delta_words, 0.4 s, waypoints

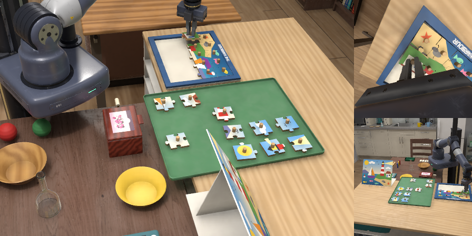R 90 958 1612, 2 100 6, 92 0 -40, 11. Base. Camera 1011, 2 66 75, 100 -3 0

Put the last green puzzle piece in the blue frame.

R left 1 down 9 tipaway 4 tipright 2 close 11 B500500500
